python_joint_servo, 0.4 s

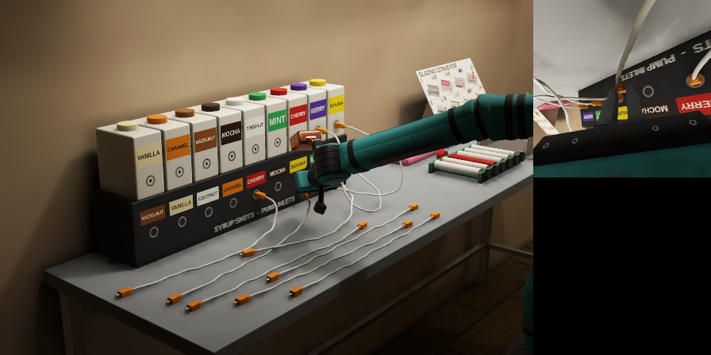R joints -4 -7 119 -62 42 85, 694 -91 80, 60 -55 -58, 67 74 0, 14. Camera -175 1550 700, 49 -82 -30, -86 -51 -2
arm.servo_j([-0.065, -0.122, 2.081, -1.079, 0.734, 1.484])
arm.gripper.move(0.014)

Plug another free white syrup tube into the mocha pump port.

arm.servo_j([0.082, -0.154, 2.110, -0.715, 0.287, 0.824])
arm.gripper.move(0.000)
